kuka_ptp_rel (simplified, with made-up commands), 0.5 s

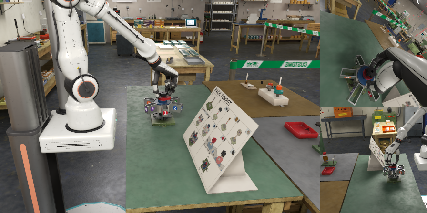R joints -28 -11 139 13 19 -29, 434 243 1027, -1 -1 -100, 80 59 -1, 54, tips 21 28 176, 34 103 178, 9 105 178, -14 57 94, -30 55 85. Torso joints 569. Base. Camera 268 -1055 1489, 11 92 -38, 99 -11 1

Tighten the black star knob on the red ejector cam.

PTP_REL {A1 2.49, A2 1.53, A3 -1.40, A4 14.09, A5 3.82, A6 -22.73}
GRIP(54.5)
SET_index({index_x 0.5, index_y 1.2, index_z 0.0})
